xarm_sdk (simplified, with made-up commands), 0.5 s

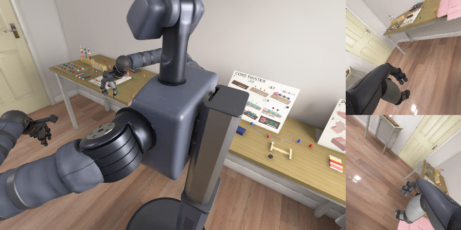R 517 -198 223, 0 0 -100, 100 0 0, 45, tips 15 17 124, 24 77 125, 7 77 125, -10 40 66, -21 39 59. L 569 154 132, 0 0 -100, -76 65 0, 21, tips 15 -29 124, 24 -65 125, 6 -65 125, -10 -40 66, -21 -39 60. Base. Camera -148 406 723, 33 -74 -59, -88 -46 8
right.set_servo_cartesian([517.2, -198.0, 223.0, 180.0, 0.1, 90.0])
right.set_gripper_position(400)
right.move_thumb(15.1, 16.8, 124.3)
right.move_index(23.6, 76.9, 125.5)
right.move_middle(6.5, 77.2, 124.9)
right.move_ring(-9.6, 40.2, 66.0)
right.move_little(-21.4, 39.1, 59.5)
left.set_servo_cartesian([569.2, 153.7, 132.3, -179.9, -0.2, -130.2])
left.set_gripper_position(186)
left.move_thumb(15.2, -28.8, 124.2)
left.move_index(24.0, -65.0, 125.1)
left.move_middle(6.1, -64.8, 125.1)
left.move_ring(-9.6, -40.0, 65.7)
left.move_little(-21.0, -39.3, 59.8)
base.move(0.0, 0.0, 0.0)

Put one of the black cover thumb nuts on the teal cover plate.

right.set_servo_cartesian([516.9, -199.2, 222.6, 180.0, 0.1, 90.0])
right.move_thumb(15.2, 16.7, 124.3)
right.move_middle(6.5, 77.3, 124.8)
right.move_ring(-9.6, 39.9, 65.2)
right.move_little(-21.6, 39.5, 59.2)
left.set_servo_cartesian([569.0, 152.6, 132.3, -180.0, -0.1, -130.2])
left.set_gripper_position(188)
left.move_thumb(15.4, -29.0, 124.3)
left.move_index(24.0, -64.4, 125.2)
left.move_middle(6.1, -64.6, 125.2)
left.move_ring(-9.6, -40.0, 65.5)
left.move_little(-20.8, -39.3, 60.0)
base.move(0.8, -0.1, -12.6)
